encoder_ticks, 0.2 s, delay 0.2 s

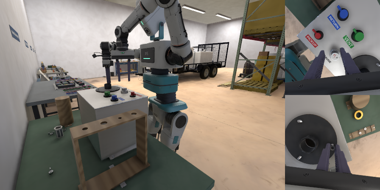R joints 111 44 -100 116 -75 88 89, 389 -169 336, -1 -1 -100, -32 -95 1, 15. L joints 146 20 -125 116 -44 65 -41, 342 80 389, 0 0 -100, 95 -33 0, 47. Torso joints 399. Base. Camera 576 847 522, -40 -87 -28, -91 42 -2
3307,2549,906,3371,1198,3048,3063,15,3709,2278,623,3372,1553,2785,1583,47,399,0,0,2048

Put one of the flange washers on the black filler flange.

3295,2553,902,3371,1190,3039,3059,11,3709,2278,623,3372,1552,2785,1583,47,399,0,0,2048
